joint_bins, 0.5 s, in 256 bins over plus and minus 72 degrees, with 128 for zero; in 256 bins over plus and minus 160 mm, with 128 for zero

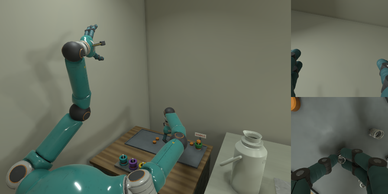R joints 116 57 -65 47 -94 96 -106, 696 -324 36, 0 0 -100, 53 -85 0, 4, tips 0 -11 145, 12 10 146, -12 10 146. L joints 164 5 1 74 156 109 -162, 461 10 731, 100 2 8, 8 -12 -99, 126, tips 0 75 145, 12 -74 147, -12 -74 147. Torso joints 249. Base. Camera -383 -354 756, 93 16 -33, 15 -99 -5

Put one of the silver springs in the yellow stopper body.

130 137 131 150 132 135 141 0 128 128 128 128 127 128 128 127 127 128 128 128 128 128 128 128 255 128 128 128 128 128 128 128 128 128 128 128 128 128
